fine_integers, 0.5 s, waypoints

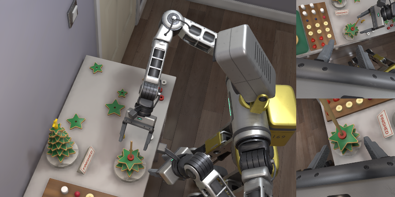R 451 69 135, 23 62 -75, 94 -35 1, 88. L 375 259 358, 43 -38 -82, -66 -75 0, 55. Base. Camera 483 806 1564, -5 -55 -84, -100 0 6
45070,6876,13477,-21403,-14940,-8194,8753,37515,25860,35842,26244,-9892,8332,5528,0,0,0

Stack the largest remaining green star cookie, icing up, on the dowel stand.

51800,-11783,9816,-22382,-15174,-7098,8753,37521,25821,35822,26254,-9895,8328,5528,-7,-1,0
